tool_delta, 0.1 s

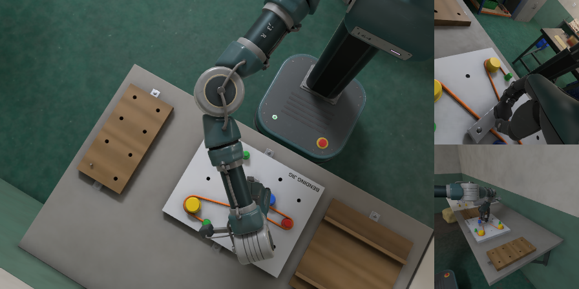R 66 1107 64, -1 100 0, 8 0 100, 28, tips 15 24 124, 24 67 125, 5 67 124, -10 43 56, -22 42 51. Base. Camera 1184, 0 98 18, 100 0 0

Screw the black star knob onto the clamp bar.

R499500502500500500485t501516496i499492498m500493498r500500500l501500500 B500500500
